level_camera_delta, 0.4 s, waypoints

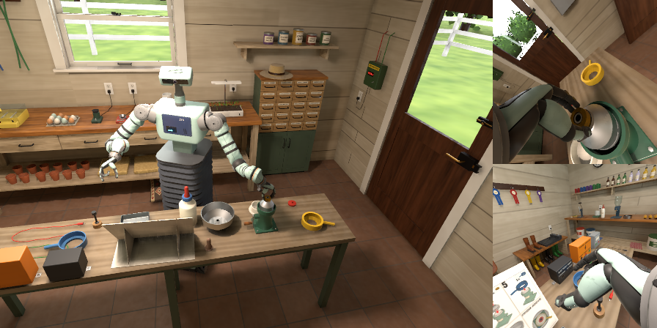R -683 935 1255, 37 63 -68, -87 0 -49, 37, tips 13 5 105, 13 73 106, 5 37 62. L 179 1049 1286, -1 100 -1, -91 -2 -41, 38, tips 13 -14 105, 18 -64 105, 3 -65 106. Base. Camera 1274, 3 54 84, 100 -5 0

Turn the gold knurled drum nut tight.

R501499502500500500501t500500500i500500500m500500500 L500500502501500499499t500499500i500500500 B500500500
